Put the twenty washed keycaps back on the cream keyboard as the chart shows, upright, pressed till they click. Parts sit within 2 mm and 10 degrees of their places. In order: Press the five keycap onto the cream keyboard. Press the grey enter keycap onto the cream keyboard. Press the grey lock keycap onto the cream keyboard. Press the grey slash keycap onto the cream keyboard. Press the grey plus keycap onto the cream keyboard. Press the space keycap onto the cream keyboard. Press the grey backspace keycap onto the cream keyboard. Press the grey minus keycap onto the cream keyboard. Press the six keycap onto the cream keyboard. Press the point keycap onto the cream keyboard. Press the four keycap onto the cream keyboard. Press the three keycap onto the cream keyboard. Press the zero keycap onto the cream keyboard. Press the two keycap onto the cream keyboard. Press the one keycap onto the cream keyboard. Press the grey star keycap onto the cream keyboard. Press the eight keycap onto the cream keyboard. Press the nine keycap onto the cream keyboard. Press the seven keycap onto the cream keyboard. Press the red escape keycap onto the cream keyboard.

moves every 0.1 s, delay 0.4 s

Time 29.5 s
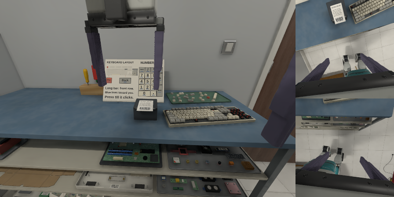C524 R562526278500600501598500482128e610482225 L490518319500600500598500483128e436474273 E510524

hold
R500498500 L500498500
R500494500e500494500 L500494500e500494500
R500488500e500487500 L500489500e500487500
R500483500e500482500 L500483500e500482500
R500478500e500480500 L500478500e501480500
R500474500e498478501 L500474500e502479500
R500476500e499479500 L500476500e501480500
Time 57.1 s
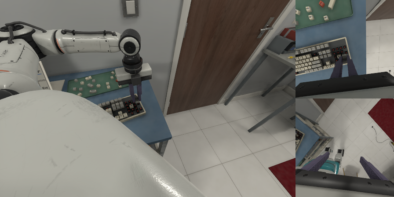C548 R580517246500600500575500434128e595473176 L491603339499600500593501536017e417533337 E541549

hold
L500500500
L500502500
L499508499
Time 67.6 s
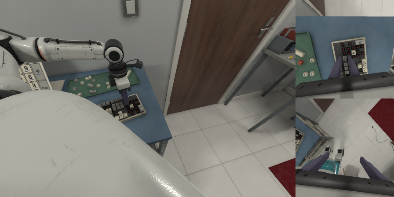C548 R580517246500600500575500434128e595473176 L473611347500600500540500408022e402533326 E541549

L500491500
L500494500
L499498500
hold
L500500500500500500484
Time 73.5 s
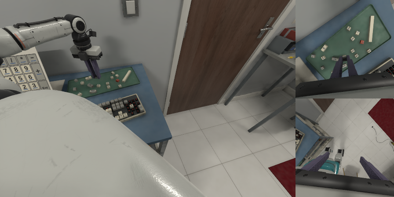C548 R580517246500600500575500434128e595473176 L434601381500600501597501476017e393531317 E541549

L554502460499532499500
L548504464499528500500
L540507470499524500500
Re500500500 L528509479499518499500e515500513
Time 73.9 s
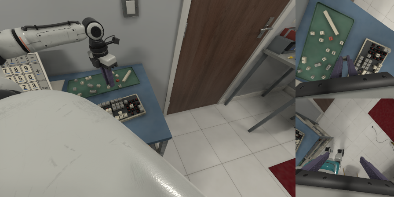C548 R580517246500600500575500434128e595473176 L458600363500600501574501433017e396531320 E541549

L517510488499511499500
L508506495500505499500
hold
hold
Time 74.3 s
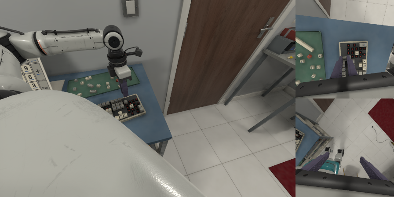C549 R580517246500600500575500434128e594473176 L475603350499600500545500411017e404532328 E541549

hold
L500507500
L501514500499500500500
L501514500
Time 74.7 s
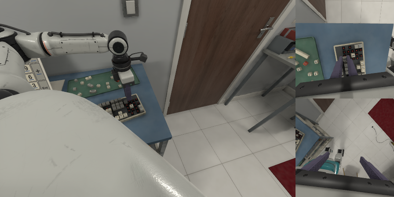C548 R580517246500600500575500434128e595473176 L477605349500600500540500409017e405532329 E541549

L500510500
L500505500
L500502500501500500510
L500501500500500500505
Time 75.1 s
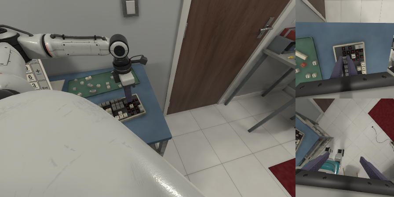C548 R580517246500600500575500434128e595473176 L478609349500600499540499409017e406533329 E541549

hold
hold
hold
L500500500
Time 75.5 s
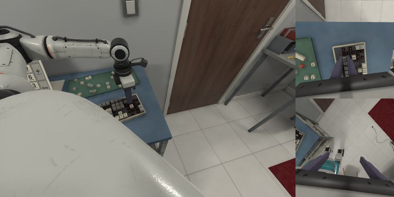C548 R580517246500600500575500434128e595473176 L478611349500600500540500409020e406533329 E541549

hold
L500495500
L499491500500500500484
L499493501
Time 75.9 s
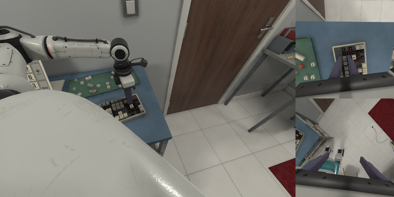C548 R580517246500600500575500434128e595473176 L478611349500600499540499409022e406533329 E541549

hold
hold
hold
L500505500
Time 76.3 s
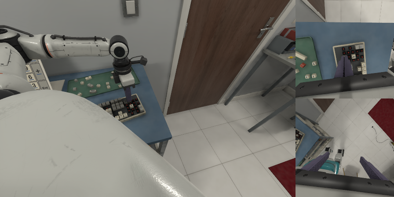C548 R580517246500600500575500434128e595473176 L477608349500600499540499409003e405533329 E541549

L500510500
hold
L500507499
hold
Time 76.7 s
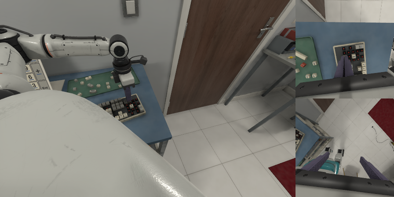C548 R580517246500600500575500434128e595473176 L477609349500600499541499409003e405533329 E541549

hold
L500493500
L498482501500501500522
L489478507501505500500
L477484512500510500500
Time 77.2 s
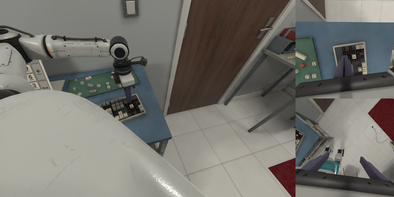C548 R580517246500600501575500434128e595473176 L478609349500600500541500409003e406533329 E541549

L463491520499514500500
L454495525500518500500
L448498528500520500500
L446500529500521500500
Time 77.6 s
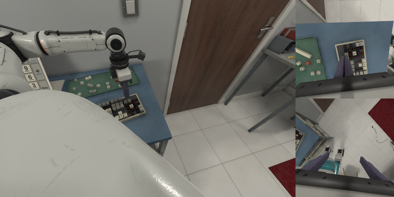C548 R580517246500600500575500434128e594473176 L472602352500600500533500406015e402532326 E541549

L445500530500521501500
L445500530501521501500e489500486
L445503530501522501500e492501490
L446506530501521501500e495501495
